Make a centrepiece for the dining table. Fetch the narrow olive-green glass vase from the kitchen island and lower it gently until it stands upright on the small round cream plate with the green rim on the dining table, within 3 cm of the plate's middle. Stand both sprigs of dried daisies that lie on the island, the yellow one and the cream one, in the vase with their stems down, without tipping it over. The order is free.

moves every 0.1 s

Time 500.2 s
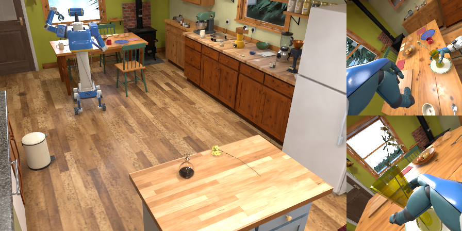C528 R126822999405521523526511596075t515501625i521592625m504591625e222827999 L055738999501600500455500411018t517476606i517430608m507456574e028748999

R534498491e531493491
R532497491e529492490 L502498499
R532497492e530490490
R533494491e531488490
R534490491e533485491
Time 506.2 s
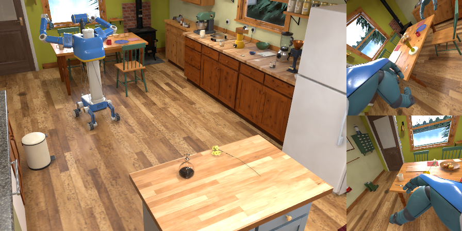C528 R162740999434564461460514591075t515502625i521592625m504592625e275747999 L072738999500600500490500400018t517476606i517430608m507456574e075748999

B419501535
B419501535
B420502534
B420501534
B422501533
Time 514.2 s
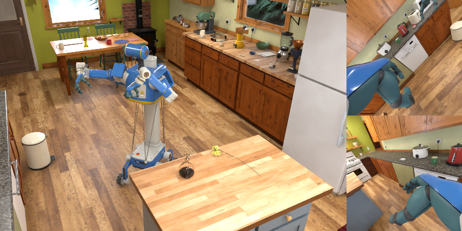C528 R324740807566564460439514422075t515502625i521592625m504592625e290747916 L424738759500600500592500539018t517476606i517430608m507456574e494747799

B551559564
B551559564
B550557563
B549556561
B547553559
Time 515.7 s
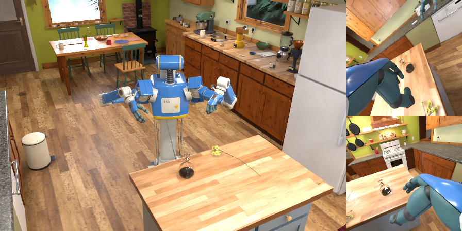C528 R451740699577564498486514402075t515502625i521592625m504592625e365747777 L561738707500600500561500579018t517476606i517430608m507456574e601747777

B510510512
B505505506
hold
hold
hold
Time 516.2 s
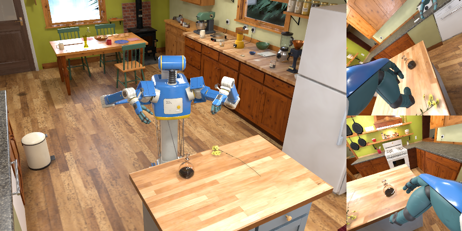C528 R456740696577564500488514402075t515502625i521592625m504592625e369747772 L567738707500600500559500581018t517476606i517430608m507456574e605747777

hold
hold
hold
hold
hold
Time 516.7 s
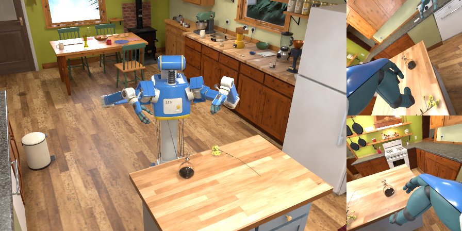C528 R456740696577564500488514402075t515502625i521592625m504592625e369747772 L567738706500600500559500581018t517476606i517430608m507456574e605747777

hold
hold
L506514498t500495500i500505500
L513529494500501500500
L519543490500502500500
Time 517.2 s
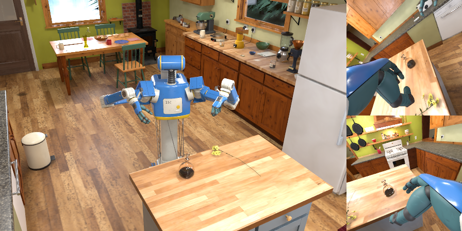C528 R456740696577564500488514402075t515502625i521592625m504592625e369747772 L568741706500600500559500581015t517474606i517433608m507456574e606751778

L521547489i500504500
L521550489500502500500t500499500
L521550489t500498500i500502500
L520549489499502500500t500501500
L520550489t500500499i500502499m500500498
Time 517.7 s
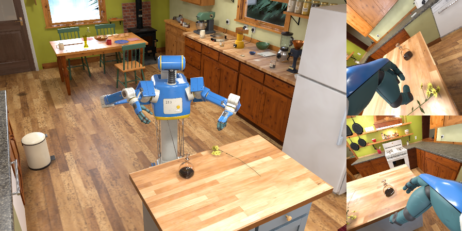C528 R456740696577564500488514402075t515502625i521592625m504592625e369747772 L579769699500600500562500579008t517470606i518437608m507456574e610764783

L520549489500502500500i500501500m499500500
L520549490500502500500t500498499i500502499m500500499
L518543491t500498500m500500498
L514534493m500500497
L508518496t500500501i500499501m500500502
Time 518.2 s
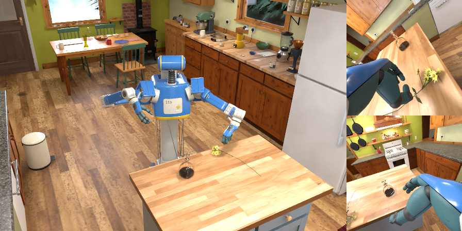C528 R456740696577564500488514402075t515502625i521592625m504592625e369747772 L588792694500600500564500577006t517469606i518439607m507456571e609774786

L503506499
hold
L499498502500501500500i500499500
hold
hold
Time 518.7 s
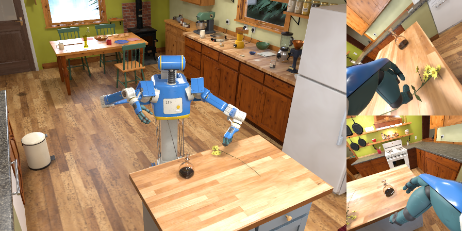C528 R456740696577564500488514402075t515502625i521592625m504592625e369747772 L589793694500600500564500576007t517469606i518437608m507456574e609775786

L500499501
hold
hold
L501499500
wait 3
L499509502500499500500
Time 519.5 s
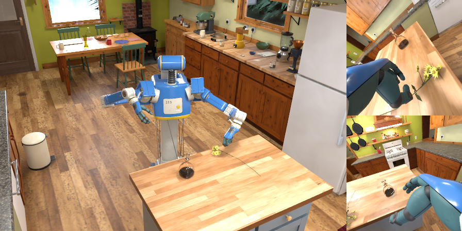C528 R456740696577564500488514402075t515502625i521592625m504592625e369747772 L589794693500600500564500576007t517469606i518437608m507456574e609775786

L499520501
L498527501499499499500
L499525501499499499500
L499521501
L500516501500499500500
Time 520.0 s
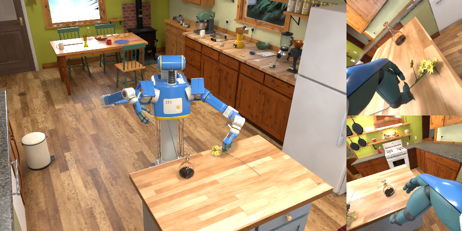C528 R456740696577564500488514402075t515502625i521592625m504592625e369747772 L589805693500600500563500577007t517469606i518437608m507456574e608780788

L500512501
L500510501
L500510501
L500509501
L500505501
